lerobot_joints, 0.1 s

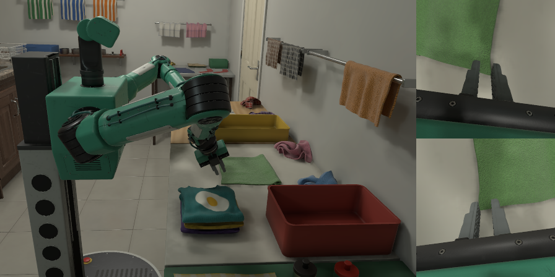R joints 118 29 -125 129 -118 42 19, 495 -32 58, 39 36 -85, 91 0 42, 18. L joints 115 62 -125 134 -110 45 -16, 496 199 60, 41 -36 -84, -90 0 -44, 18. Torso joints 504. Base. Camera 315 -1192 610, 11 93 -34, 99 -10 3
{"right_j1.pos": 118.4, "right_j2.pos": 28.6, "right_j3.pos": -125.5, "right_j4.pos": 128.7, "right_j5.pos": -117.9, "right_j6.pos": 41.8, "right_j7.pos": 18.9, "right_grip.pos": 16, "left_j1.pos": 115.5, "left_j2.pos": 62.2, "left_j3.pos": -124.5, "left_j4.pos": 133.9, "left_j5.pos": -109.9, "left_j6.pos": 45.1, "left_j7.pos": -16.4, "left_grip.pos": 16, "t1.pos": 503.8, "forward.pos": 0.0, "left.pos": 0.0, "turn_left.pos": 0.0}

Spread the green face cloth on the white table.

{"right_j1.pos": 119.7, "right_j2.pos": 28.8, "right_j3.pos": -123.7, "right_j4.pos": 123.3, "right_j5.pos": -98.3, "right_j6.pos": 41.0, "right_j7.pos": 4.2, "right_grip.pos": 16, "left_j1.pos": 118.2, "left_j2.pos": 59.0, "left_j3.pos": -123.6, "left_j4.pos": 128.3, "left_j5.pos": -93.8, "left_j6.pos": 48.3, "left_j7.pos": -24.4, "left_grip.pos": 16, "t1.pos": 503.1, "forward.pos": 0.0, "left.pos": -0.1, "turn_left.pos": 0.0}
